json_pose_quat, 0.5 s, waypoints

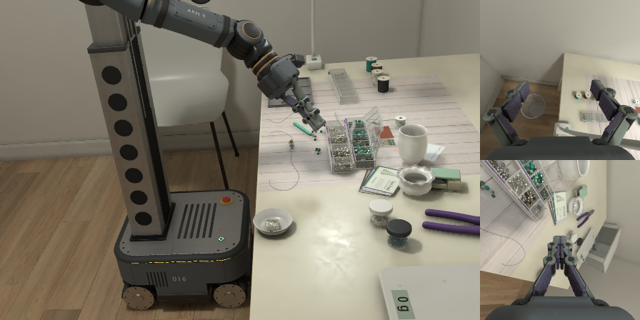R 453 -540 133, 61 -38 -69, 53 -44 72, 0. L 575 215 351, 83 0 -56, 10 -98 15, 106. Camera 397 -1546 624, -10 86 -49, 99 6 -9
{"right": {"position": [0.453, -0.540, 0.133], "rotation": [0.336, 0.823, 0.409, 0.207], "gripper": 0.000}, "left": {"position": [0.575, 0.215, 0.351], "rotation": [0.042, 0.879, 0.079, 0.469], "gripper": 0.106}}

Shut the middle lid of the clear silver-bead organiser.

{"right": {"position": [0.527, -0.445, 0.119], "rotation": [0.324, 0.673, 0.594, 0.298]}}
